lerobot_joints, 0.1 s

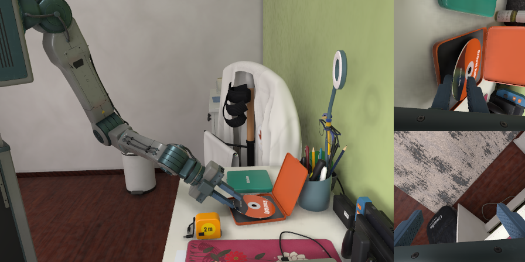R joints 46 0 65 0 -110 0, 724 -240 192, 0 0 -100, 0 100 0, 110. L joints -2 19 92 -22 -55 -33, 560 489 33, 58 53 -61, 45 42 79, 21. Torso joints 816. Camera 1123 -128 515, -72 63 -31, 67 74 -6
{"right_j1.pos": 45.5, "right_j2.pos": 0.0, "right_j3.pos": 64.7, "right_j4.pos": -0.1, "right_j5.pos": -110.1, "right_j6.pos": 0.0, "right_grip.pos": 100, "left_j1.pos": -2.0, "left_j2.pos": 19.2, "left_j3.pos": 92.0, "left_j4.pos": -22.3, "left_j5.pos": -54.6, "left_j6.pos": -32.8, "left_grip.pos": 19, "t1.pos": 816.0}

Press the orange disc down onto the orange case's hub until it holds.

{"right_j1.pos": 45.5, "right_j2.pos": 0.0, "right_j3.pos": 64.6, "right_j4.pos": -0.1, "right_j5.pos": -110.1, "right_j6.pos": 0.0, "right_grip.pos": 100, "left_j1.pos": -1.8, "left_j2.pos": 19.3, "left_j3.pos": 91.8, "left_j4.pos": -22.2, "left_j5.pos": -54.5, "left_j6.pos": -32.9, "left_grip.pos": 19, "t1.pos": 816.0}
